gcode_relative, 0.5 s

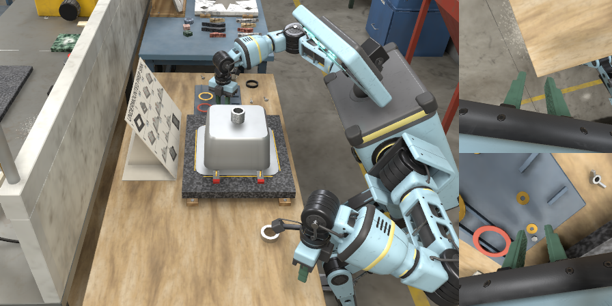R 546 -448 43, -1 1 -100, -87 50 1, 29. L 371 486 190, 0 0 -100, -53 -85 0, 31. Base. Camera 608 1119 1076, -5 -77 -63, -100 4 3

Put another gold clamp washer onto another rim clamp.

T1 G91 G1 X2.3 Y-2.0 Z-3.4
